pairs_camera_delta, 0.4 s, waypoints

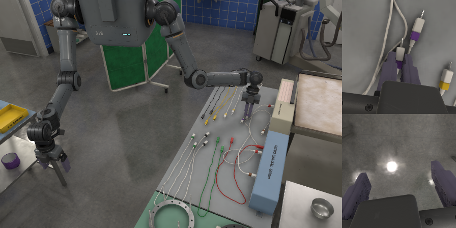R -495 228 1142, 3 76 65, -98 -10 17, 94. L 433 0 1493, -11 94 32, -94 -21 28, 11. Base. Camera 996, -3 -76 -65

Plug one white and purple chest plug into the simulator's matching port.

R: position x=+0 y=+0 z=+0 | L: position x=-1 y=-10 z=-9 rotation rx=-0.1 ry=-1.5 rz=-1.2 grip=-11 | base forward=+0 left=+0 turn_left=+0.0
